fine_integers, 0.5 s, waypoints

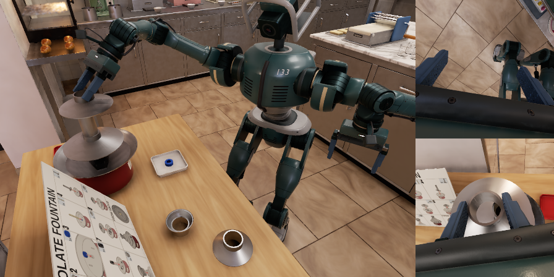R 647 -333 351, 74 -17 -65, -22 -98 0, 53. L 279 359 151, 0 0 -100, 0 -100 0, 110. Base. Camera 1003 349 668, -66 -47 -58, -56 83 -2
64725,-33307,35091,27503,-3040,12747,5331,27944,35875,15072,31400,11,62,11000,0,0,0

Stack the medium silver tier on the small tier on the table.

64283,-20037,40132,28274,-869,13051,4938,27900,35869,15097,31396,11,68,11000,-1,-1,0
